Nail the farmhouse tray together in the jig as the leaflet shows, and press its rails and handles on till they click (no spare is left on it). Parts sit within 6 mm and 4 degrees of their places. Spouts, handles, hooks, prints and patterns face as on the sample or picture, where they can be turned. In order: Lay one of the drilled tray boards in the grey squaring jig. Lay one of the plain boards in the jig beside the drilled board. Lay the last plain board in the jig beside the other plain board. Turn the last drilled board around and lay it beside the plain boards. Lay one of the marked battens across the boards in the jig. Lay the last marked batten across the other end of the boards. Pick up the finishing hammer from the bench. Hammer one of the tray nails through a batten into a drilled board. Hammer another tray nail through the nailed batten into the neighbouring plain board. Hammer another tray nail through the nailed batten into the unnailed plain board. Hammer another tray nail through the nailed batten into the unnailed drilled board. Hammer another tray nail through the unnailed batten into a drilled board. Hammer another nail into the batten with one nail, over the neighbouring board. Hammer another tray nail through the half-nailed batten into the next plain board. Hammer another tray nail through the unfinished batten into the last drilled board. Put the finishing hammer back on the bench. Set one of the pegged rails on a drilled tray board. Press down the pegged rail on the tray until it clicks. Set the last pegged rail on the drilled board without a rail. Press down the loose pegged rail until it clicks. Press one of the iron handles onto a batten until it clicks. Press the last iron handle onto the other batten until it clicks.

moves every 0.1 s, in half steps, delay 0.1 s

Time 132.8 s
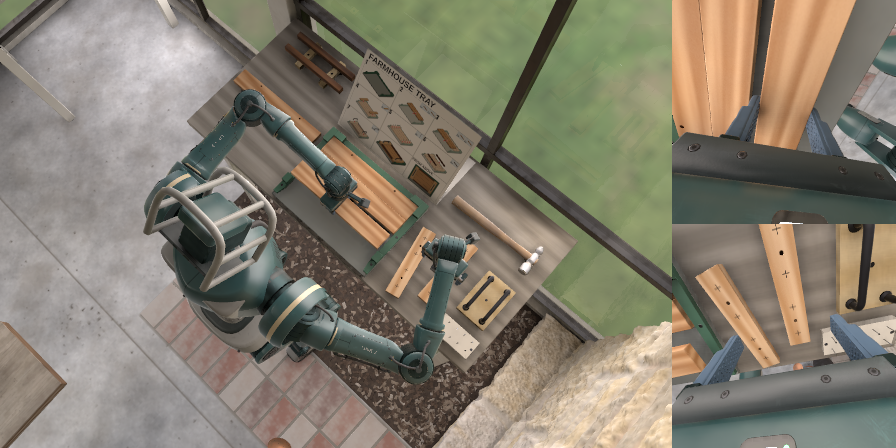C574 R548912329500600500573500432110e524880262 L476926383497600501432499427056e420853427

hold
hold
L500510500501500499500
L500520500
L501520499503502500500
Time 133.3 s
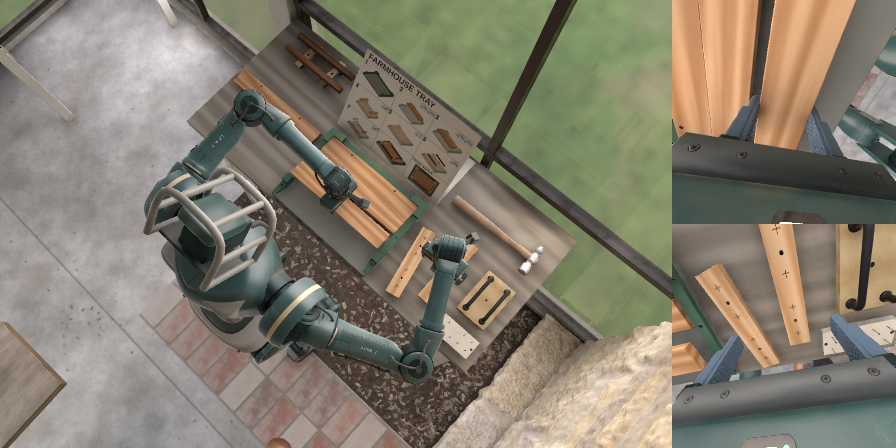C574 R548912329500600500573500432110e524880262 L476927383498600502432500427056e420853427

L503514497
L503514497499500499500
L501516499
L500518500497500497500
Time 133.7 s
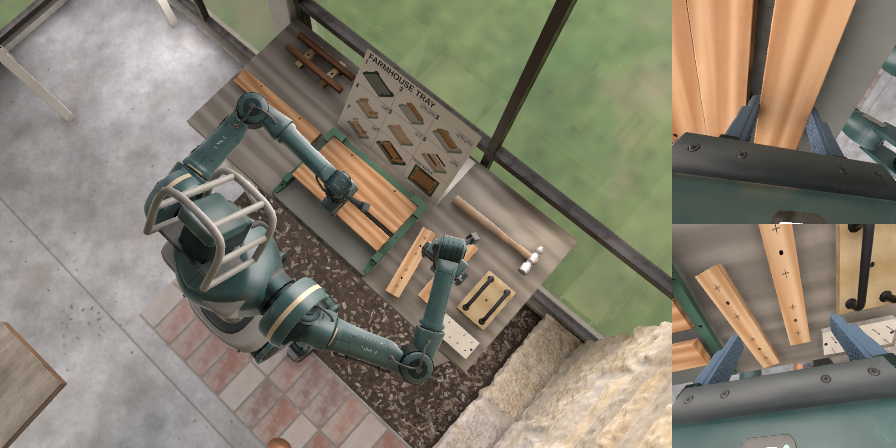C574 R548912329500600500573500432110e524880262 L476932383498600502431500427056e421855426

L500522500
L500524500499500499500
L500522500497500497500
L500514500
